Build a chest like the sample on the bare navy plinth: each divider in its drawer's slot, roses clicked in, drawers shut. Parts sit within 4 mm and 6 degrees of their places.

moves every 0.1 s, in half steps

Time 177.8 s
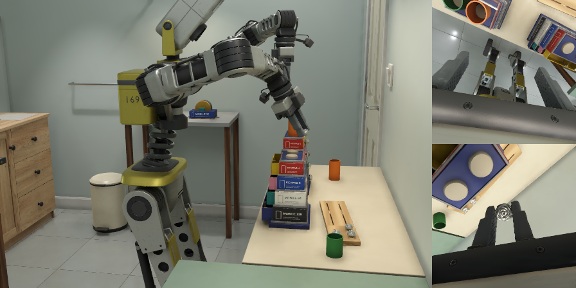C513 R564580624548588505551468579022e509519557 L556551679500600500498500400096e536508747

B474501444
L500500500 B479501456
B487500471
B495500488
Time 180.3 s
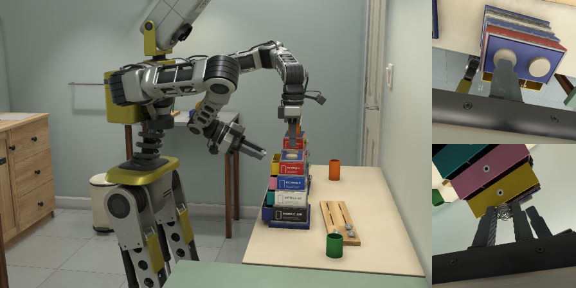C513 R535598628590543491524470592022e505531576 L558592632500600500483500401000e549525702

R481546510487490480500 L499508498
R499534503491494487500 L500500500
R514520497494496492500
R512510498495498496500
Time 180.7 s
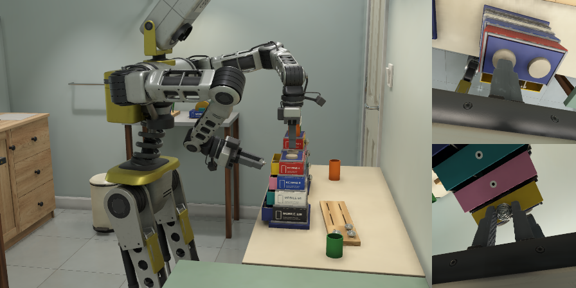C513 R535604629594533492517474595022e509539584 L558593632500600500483500401000e549526702

hold
hold
hold
L500506500
L500516500
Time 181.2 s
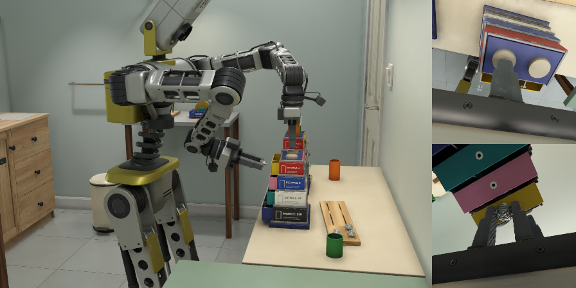C513 R536605629594533492517474595022e509539584 L558593632500600500483500401000e549526702

L500522500
R502500499 L500522500
L500520500
hold
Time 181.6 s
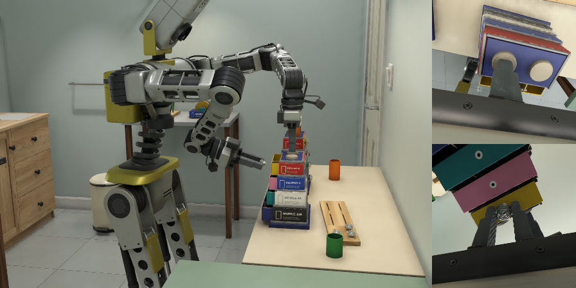C513 R536604629594533492517474595022e509539584 L558595632501600500483500401000e550527702

hold
L500520500
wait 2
R504500498
R508500498
R512502498
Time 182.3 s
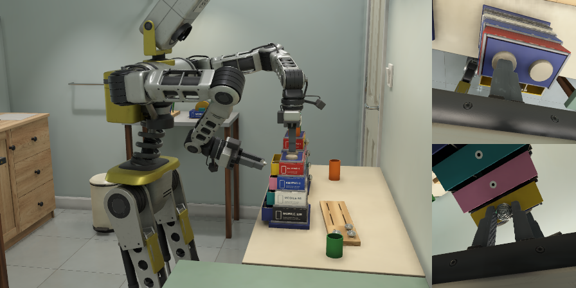C513 R536604629594533492517474595022e509539584 L558595631500600500483500401000e550528702

R512502498501500502500
R512502498
R512502498
R512502498
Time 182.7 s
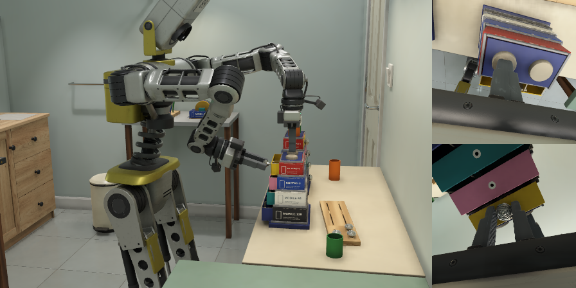C513 R538605628594533492517474595022e509538583 L558595631500600500483500401000e550528702

R512500498
R512500496
R512502496
R512502498e496506488
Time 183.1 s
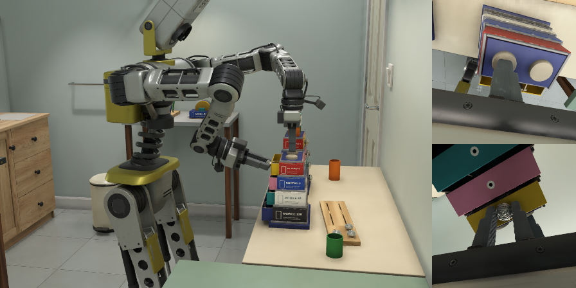C513 R540605628594533492517474595022e508537582 L558595631500600500483500401000e550528702

R512500498e493512479
R512502496e493512479
R512502498e494510485
R512502498e495508487
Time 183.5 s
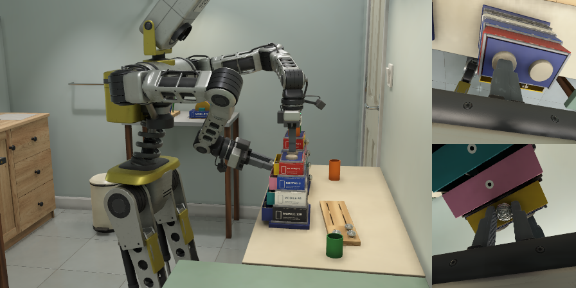C513 R543605627594533492517474595022e507540578 L558595631501600500483500401000e550528702

R512500496e493512483 L501522502
R512500496e493510486
R511502499e494512489
R512502498e493512488
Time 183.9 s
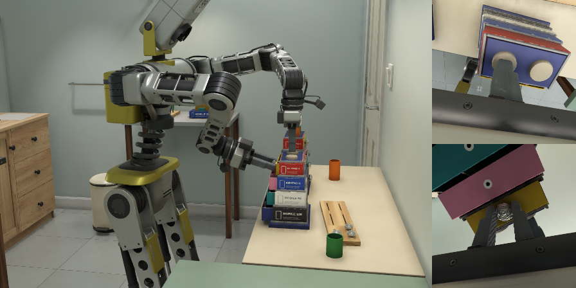C513 R545605627594533492517474595022e506542575 L558595631501600500483500401000e550528702

R514500497e492514484
R512502498e493510488
R512502498e493512488
R516502496e493512486
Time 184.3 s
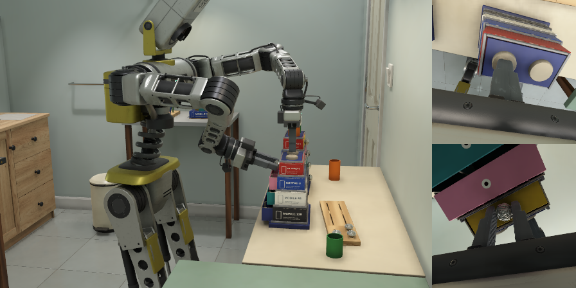C513 R547605627594533492517474595022e504545572 L558595631501600499483500401000e550528702

R514502497e493510488
R516500496e495504491
R502502499500500500500e500500500
hold
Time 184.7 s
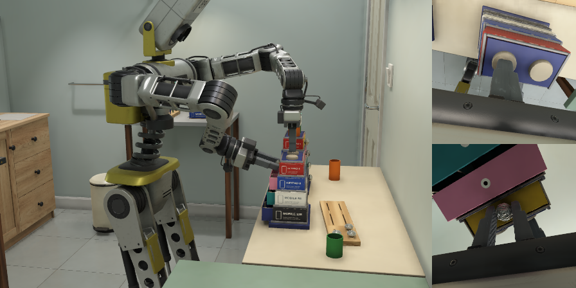C513 R547605627594533493517474595022e503546571 L558595631501600499483500401000e550528702

hold
hold
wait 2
R504502500500500500510
R504502500500500500509
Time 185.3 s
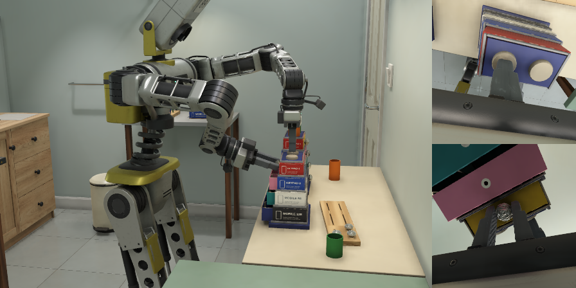C513 R547605627594533493516474595022e503546571 L558595631501600499483500401000e550528702

L499524503
hold
R498502501
R483502502
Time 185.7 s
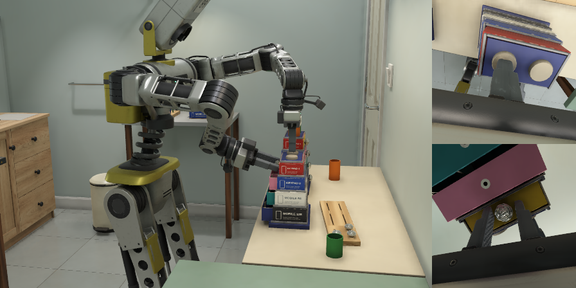C513 R547605627594533493516474595031e504546571 L558595631501600499483500401000e550528702

R463500503
R456500494e493516488
R460500476501502502500e479524468
R472500451502506504500e459526440
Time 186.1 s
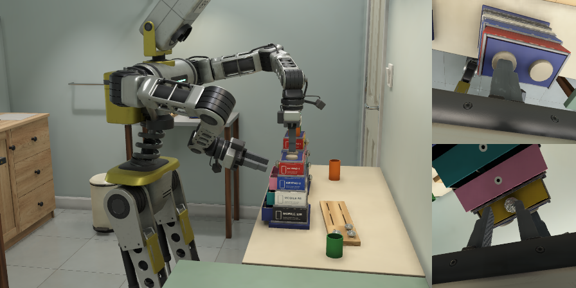C513 R538604624594534492518474595031e501550568 L558595631501600499483499401000e550528702

R483498437503512505500e446526427
R493498436507522510500e447526438
R500500444512528514500
R504502448512532514500
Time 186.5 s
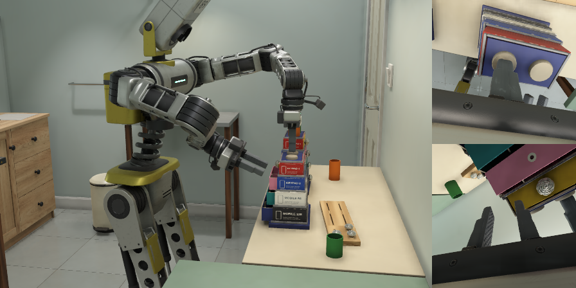C513 R536604612589541481533471590031e491554555 L558595631501600499483500401000e550528702

R505504450512532514500
R507504453513532516500
R508504455515532515500e490488485
R511504456515532512500e493486490
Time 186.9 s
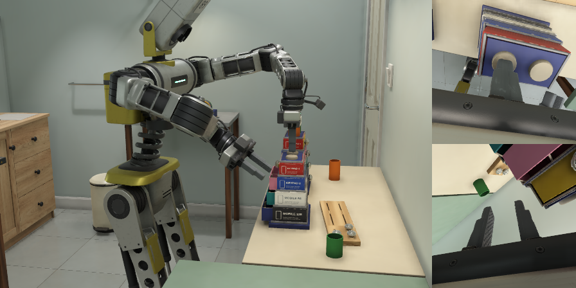C513 R537604601576554464559467574031e488554552 L558595631501600499483500401000e550528702

R512502458515532512500
R514502461516530514500
R514504461516530514500
R514506463515532512500
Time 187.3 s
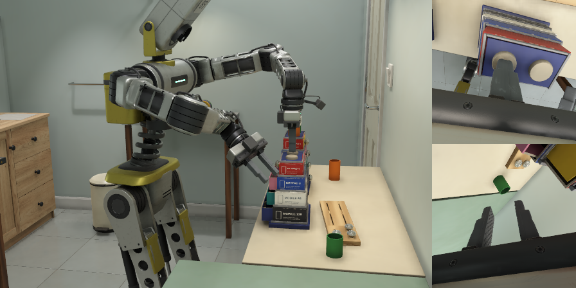C513 R539605593562565456575465556031e485552550 L558595631501600499483500401000e550528702

R516506467517532511500
R517506468519530510500
R519506467518530509500
R521506471518530509500
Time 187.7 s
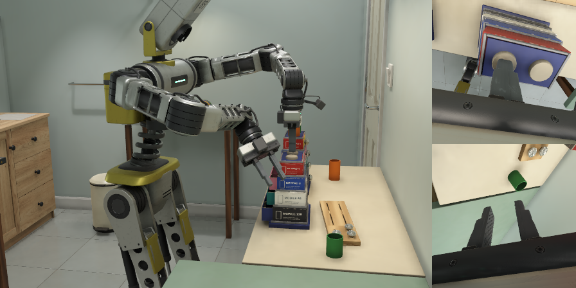C513 R543606585544576452590466528031e484553549 L558595631501600499483500401000e550528702

R523508475518530509500
R524508476520530508500
R525508478522530507500
R527508479522530507500
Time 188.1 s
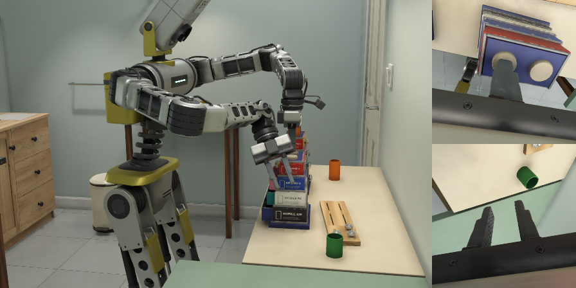C513 R548607580529585457595469502031e485554549 L558595631501600499483500401000e550528702

R528510481521530505500
R530512484522528504500
R532512488522528502500
R535512489522530502500
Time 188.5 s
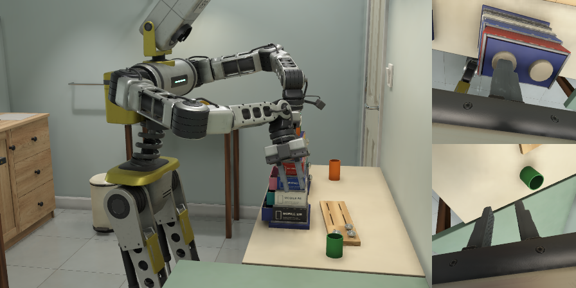C513 R553609577519592465594473479031e487556552 L558595631501600499483500401000e550528702

R535514489523530501500
R535514493522528500500
R536514495521528498500
R539516497523528497500
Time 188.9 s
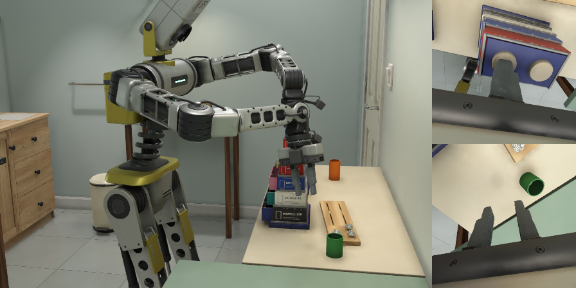C513 R562612575512597480585480451031e490558555 L558595631501600499483499401000e550528702

R539520497523528497500
R541520501522528495500
R543520505523528492500
R543524505523528492500
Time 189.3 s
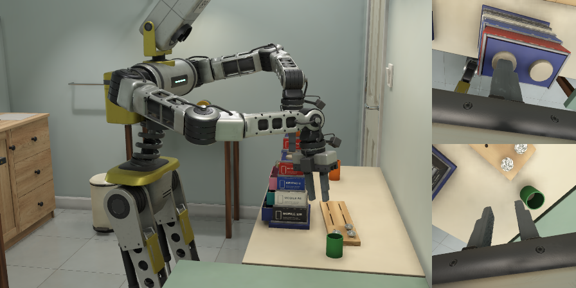C513 R570616576513599495572487431031e493561560 L558595631501600499483499401000e550528702

R542528507523528492500
R543530509521528489500
R543532509520526487500
R539538509520526487500
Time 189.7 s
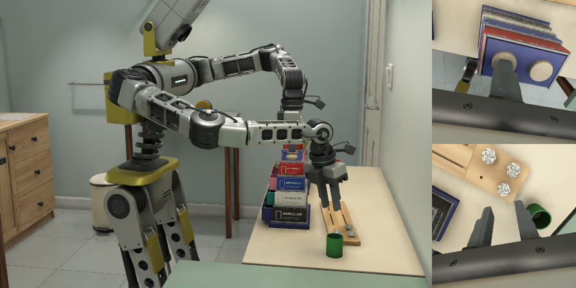C513 R579623578521597508555495417031e496564566 L558595631501600499483500401000e550528702

R532540510520526487500
R523538506516520487500
R515530503511514490500
R507518501506508495500
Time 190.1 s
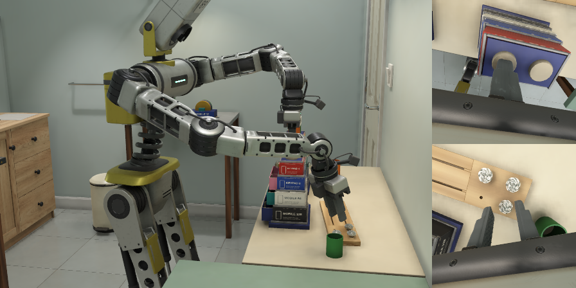C513 R583630579530594514542500409031e496569568 L558595631501600499483500401000e550528702

hold
hold
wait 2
R504504498
R504504500
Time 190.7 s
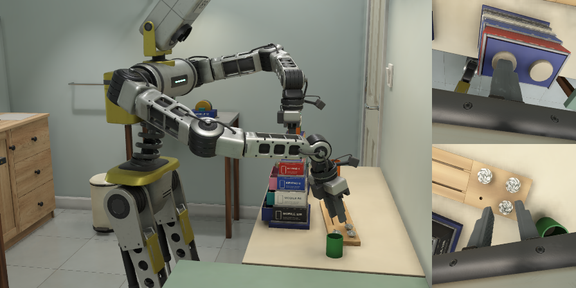C513 R584630579531594515542500409031e495570568 L558595631501600499483499401000e550528702

hold
hold
hold
R502526499500502500504
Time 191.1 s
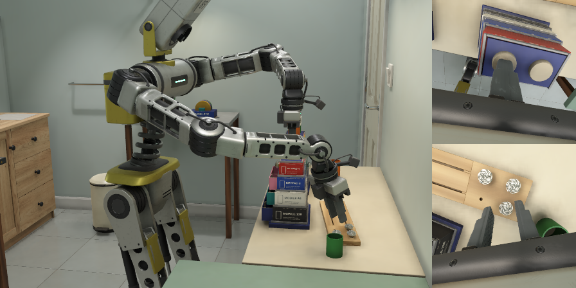C513 R584630579531594515542500409031e496570568 L558595631501600499483499401000e550528702

R500550500
R500556500
R502546499
R502528499
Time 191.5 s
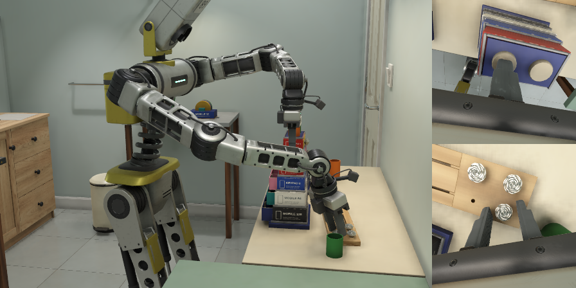C513 R584641579531594514541500409035e496573572 L558595631501600499483499401000e550528702

hold
hold
hold
R502502499500500500465
hold
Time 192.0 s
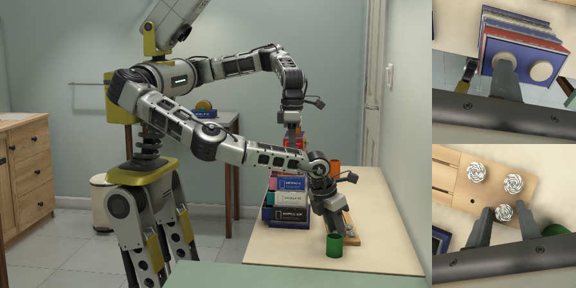C513 R584641579531594514541500409023e497574573 L558595631501600499483499401000e550528702

hold
hold
R502492499498500501500
R502476499498498501500
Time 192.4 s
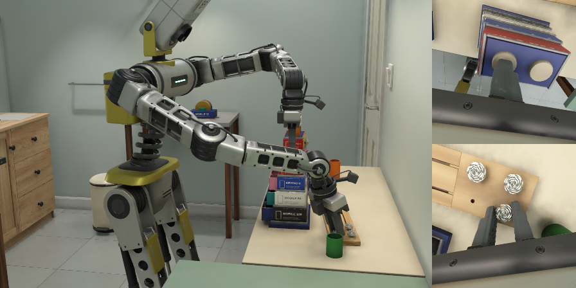C513 R584641579531594514541500409022e496573573 L558595631501600499483499401000e550528702

R494464497496494505500
R480464492489486510500
R466468486484478513500
R454474486481474515500e482480462
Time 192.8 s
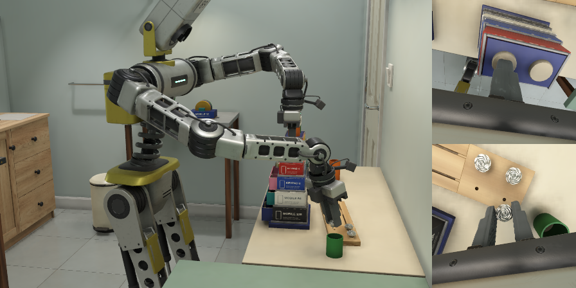C513 R579633578525596510551496414022e495570567 L558595631501600499483499401000e550528702

R447480485480472513500
R445484486478472514500
R446490488478472514500
R448492491478472509500
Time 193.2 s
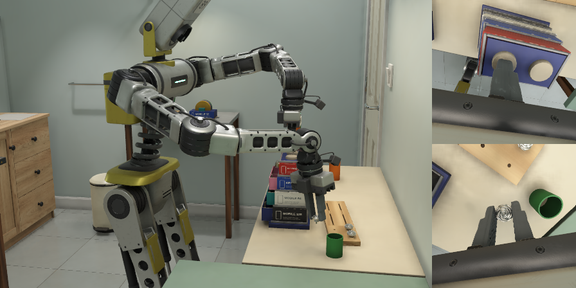C513 R567629575515599497568488428022e490567559 L558595631501600499483499401000e550528702

R449492493477472508500
R453492496477472508500
R456494498477472508500
R457496500476470506500
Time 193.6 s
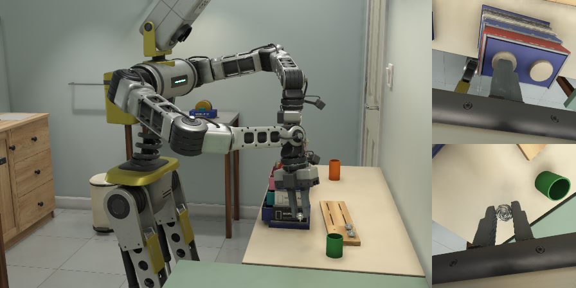C513 R557627574512598484581481444022e485566553 L558595631501600499483499401000e550528702

R458496502477470503500
R459496503476472501500
R463496506476472501500
R464496510478470500500
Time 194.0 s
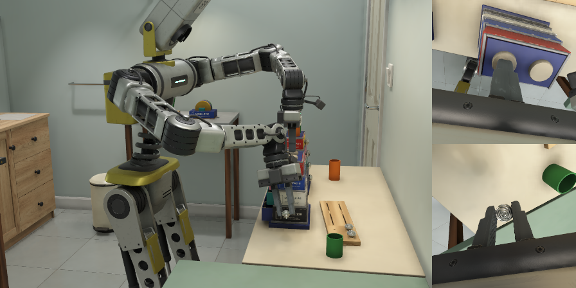C513 R547625575516593468592474471022e481565550 L558595631501600499483499401000e550528702

R465496511478470500500
R466496513478470498500
R469496518478470496500e494492492
R472498519478470496500
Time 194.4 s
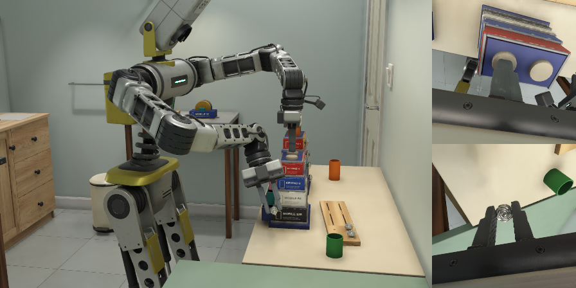C513 R539624578527586457595469498022e478563547 L558595631501600499483500401000e550528702

R474496520479470495500
R475496525479470495500
R476496528480470492500
R480496531480470492500
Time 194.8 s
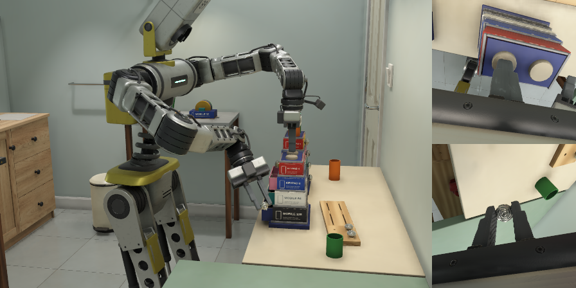C513 R533623583542577452591466525022e478564547 L558595631501600499483499401000e550528702

R481496533482470491500
R485496535481468490500
R488496538481468490500
R489496540483468489500
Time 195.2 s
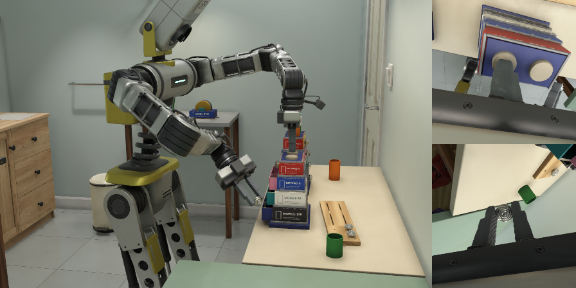C513 R529621591559566454579465551022e480565549 L558595631501600499483499401000e550528702

R490496541483470489500
R494494544483468489500
R497494547485468488500e525500523
R498494548486468487500
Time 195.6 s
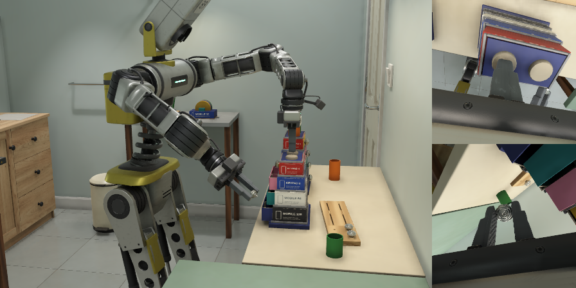C513 R527620601575555462561467572022e485566554 L558595631501600499483499401000e550528702

R501494549486468487500e518508522
R504494550486468487500e504524516
R507494553486468487500e492534511
R510494553488468486500e489532508
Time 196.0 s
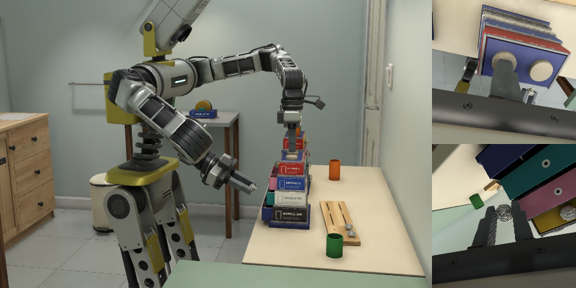C513 R527618612587543477538470588022e486571557 L558595631501600499483499401000e550528702

R515492558488470486500e490532512
R520492564491474487500e497534520
R527492560495482491500e510522528
R534494543498492496500
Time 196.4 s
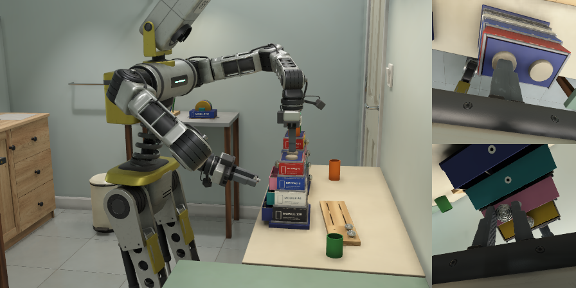C513 R531616626594533491518474595022e486577562 L558595631501600499483500401000e550528702

R529498525
R515500510
hold
hold
hold
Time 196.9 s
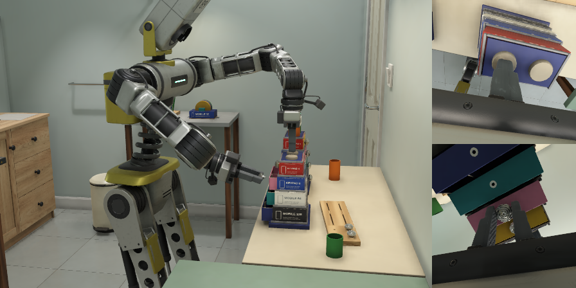C513 R535616629594533492517474595022e488577564 L558595631501600499483499401000e550528702

R504502498
R507502496
R512502496
R512502498
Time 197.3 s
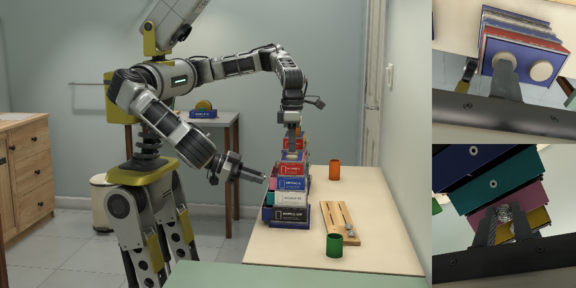C513 R536616629594533492517474595022e488577564 L558595631501600499483499401000e550528702

R512502498
R512502498
R513502495
R513500495
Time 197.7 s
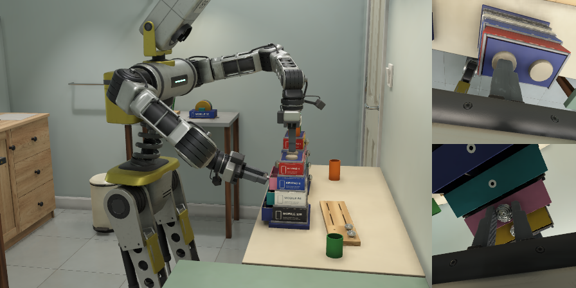C513 R538616628594533492518474595022e489576564 L558595631501600499483499401000e550528702

R512500498
R512502498
R512502498
R512502498
